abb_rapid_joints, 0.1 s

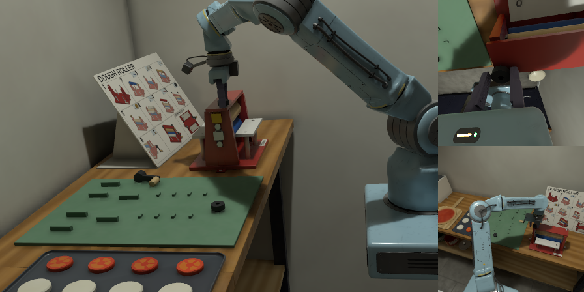R joints -33 44 -81 98 17 93 90, 522 -130 182, 0 0 -100, 10 -100 0, 35. Torso joints 497. Base. Camera 189 1203 469, 25 -93 -29, -97 -23 -11
MoveAbsJ [-32.9,44.1,-80.9,98.2,16.9,93.0,90.3], vmax, fine, tool0;
g_MoveTo 35.4;
Set_torso [497.3];
Set_base [0.0,0.0,0.0];

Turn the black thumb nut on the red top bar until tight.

MoveAbsJ [-30.0,38.5,-71.5,96.6,12.5,87.3,71.5], vmax, fine, tool0;
Set_base [0.0,0.2,0.0];
